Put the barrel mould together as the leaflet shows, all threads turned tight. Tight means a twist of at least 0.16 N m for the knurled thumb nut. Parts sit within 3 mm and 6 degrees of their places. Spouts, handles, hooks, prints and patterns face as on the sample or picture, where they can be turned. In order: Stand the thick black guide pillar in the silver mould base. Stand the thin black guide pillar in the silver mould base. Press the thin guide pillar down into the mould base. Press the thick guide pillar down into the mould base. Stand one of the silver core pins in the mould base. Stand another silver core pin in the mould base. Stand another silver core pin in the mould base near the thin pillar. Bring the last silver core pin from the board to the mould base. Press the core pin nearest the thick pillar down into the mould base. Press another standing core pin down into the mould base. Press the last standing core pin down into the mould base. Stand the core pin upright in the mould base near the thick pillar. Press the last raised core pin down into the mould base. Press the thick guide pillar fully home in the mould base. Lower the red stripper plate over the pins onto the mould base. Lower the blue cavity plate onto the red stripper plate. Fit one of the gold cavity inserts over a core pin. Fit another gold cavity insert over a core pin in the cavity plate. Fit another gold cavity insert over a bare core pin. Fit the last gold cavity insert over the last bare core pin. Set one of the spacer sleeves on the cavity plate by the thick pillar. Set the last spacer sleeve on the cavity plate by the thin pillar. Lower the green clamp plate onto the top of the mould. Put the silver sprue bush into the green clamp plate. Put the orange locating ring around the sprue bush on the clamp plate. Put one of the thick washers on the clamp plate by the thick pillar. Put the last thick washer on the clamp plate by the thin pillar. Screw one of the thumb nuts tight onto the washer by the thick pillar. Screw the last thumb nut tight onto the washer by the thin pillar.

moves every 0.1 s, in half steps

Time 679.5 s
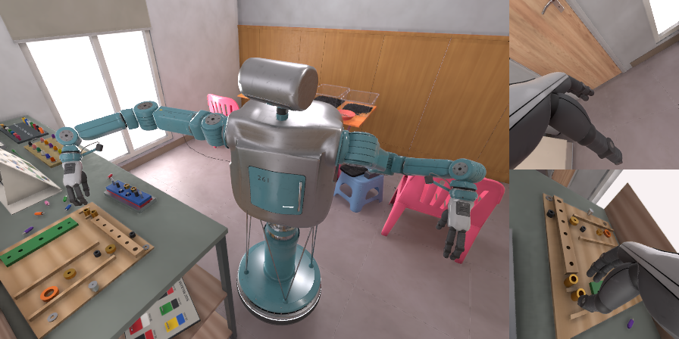C534 R343647427501600499520499402035t515522625i524571625m506572625e395592486 L646656383500600500533500595096t515512623i521394624m504394625e626635462

R483534480501506502500
R493522495
hold
hold
R500500500
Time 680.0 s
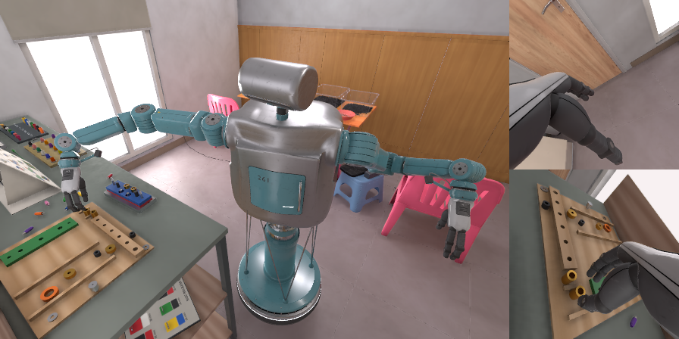C534 R341651424500600500517500401035t515522625i524571625m506572625e394593482 L646656383500600500533500595096t515512623i521394624m504394625e626635462

R500502500
R500512500500502500500
R498522501
R498528501
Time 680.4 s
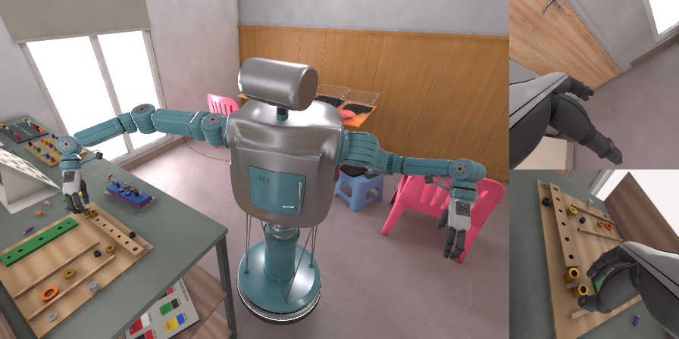C534 R341655424500600500516500401035t515522625i524571625m506572625e394594482 L646656383500600500533500595096t515512623i521394624m504394625e626635462

R500528500497500500500
R500524500
R500518500500500500500
hold
